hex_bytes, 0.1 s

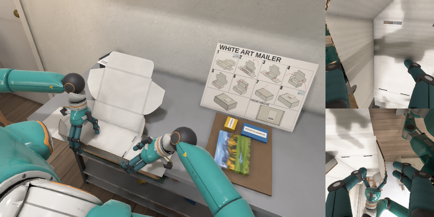R -73 625 451, -66 71 26, -37 0 -93, 59, tips 0 -39 145, 12 38 147, -12 37 146. L -257 674 554, 7 97 -22, 36 18 91, 104, tips 0 65 145, 12 -55 147, -12 -56 147. Base. Camera 1503, 3 67 75, 100 -5 0

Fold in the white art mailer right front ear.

87A7C687080080080086F800800800800800800800800800800800800800800800539800800800800800800800800800800800800
